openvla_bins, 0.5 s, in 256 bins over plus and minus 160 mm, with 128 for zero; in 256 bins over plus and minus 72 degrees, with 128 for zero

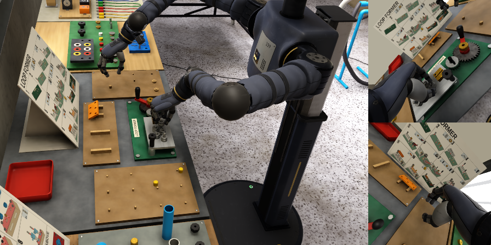R -280 -199 1517, -8 79 60, -93 17 -34, 32, tips 15 24 124, 24 70 125, 7 71 125, -10 40 66, -21 39 60. L -81 -5 1367, -8 80 60, 99 10 0, 8, tips 15 -31 124, 15 -63 125, 7 -45 63, -10 -43 56, -22 -42 51. Base. Camera 890, 8 -79 -60

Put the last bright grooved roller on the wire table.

128 128 128 128 128 128 86 128 128 128 128 128 128 128 128 128 128 128 128 128 128 128 127 135 133 128 128 128 0 128 128 128 128 128 128 128 128 128 128 128 128 128 128 128 128 128 128
